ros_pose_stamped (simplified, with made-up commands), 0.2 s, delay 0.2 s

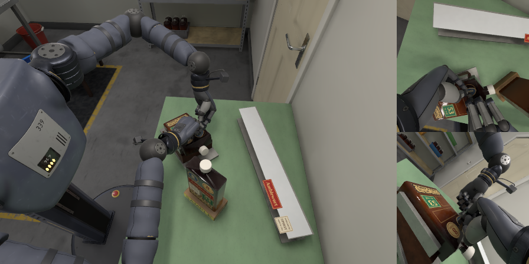R 449 203 117, 45 31 -84, 23 87 44, 0, tips 21 44 81, 17 48 125, 6 44 75, -10 40 66, -22 39 60. L 464 231 121, -28 -75 -59, -53 -39 75, 0, tips 15 -42 124, 17 -53 125, 6 -45 63, -10 -42 56, -22 -41 51. Camera 508 -240 726, -7 59 -80, 100 8 -3
right_pose: {position: {x: 0.4489, y: 0.2031, z: 0.1173}, orientation: {x: 0.164, y: 0.945, z: 0.197, w: 0.203}}
right_gripper: {position: 0.0000}
right_thumb: {thumb_x: 0.0212, thumb_y: 0.0441, thumb_z: 0.0805}
right_index: {index_x: 0.0172, index_y: 0.0479, index_z: 0.1245}
right_middle: {middle_x: 0.0059, middle_y: 0.0436, middle_z: 0.0747}
right_ring: {ring_x: -0.0103, ring_y: 0.0404, ring_z: 0.0665}
right_little: {little_x: -0.0223, little_y: 0.0392, little_z: 0.0599}
left_pose: {position: {x: 0.4638, y: 0.2309, z: 0.1209}, orientation: {x: 0.833, y: -0.318, z: 0.002, w: 0.452}}
left_gripper: {position: 0.0000}
left_thumb: {thumb_x: 0.0150, thumb_y: -0.0424, thumb_z: 0.1239}
left_index: {index_x: 0.0165, index_y: -0.0527, index_z: 0.1249}
left_middle: {middle_x: 0.0065, middle_y: -0.0452, middle_z: 0.0628}
left_ring: {ring_x: -0.0099, ring_y: -0.0425, ring_z: 0.0560}
left_little: {little_x: -0.0216, little_y: -0.0415, little_z: 0.0508}

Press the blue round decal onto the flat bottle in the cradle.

right_pose: {position: {x: 0.4496, y: 0.1987, z: 0.1055}, orientation: {x: 0.164, y: 0.945, z: 0.196, w: 0.203}}
right_thumb: {thumb_x: 0.0209, thumb_y: 0.0439, thumb_z: 0.0807}
right_index: {index_x: 0.0174, index_y: 0.0487, index_z: 0.1251}
right_middle: {middle_x: 0.0062, middle_y: 0.0435, middle_z: 0.0748}
right_ring: {ring_x: -0.0102, ring_y: 0.0397, ring_z: 0.0668}
right_little: {little_x: -0.0222, little_y: 0.0385, little_z: 0.0606}
left_pose: {position: {x: 0.4641, y: 0.2310, z: 0.1208}, orientation: {x: 0.833, y: -0.318, z: 0.002, w: 0.452}}
left_gripper: {position: 0.0002}
left_thumb: {thumb_x: 0.0161, thumb_y: -0.0540, thumb_z: 0.1194}
left_index: {index_x: 0.0183, index_y: -0.0412, index_z: 0.1203}
left_middle: {middle_x: 0.0064, middle_y: -0.0453, middle_z: 0.0627}
left_ring: {ring_x: -0.0100, ring_y: -0.0427, ring_z: 0.0559}
left_little: {little_x: -0.0213, little_y: -0.0415, little_z: 0.0508}
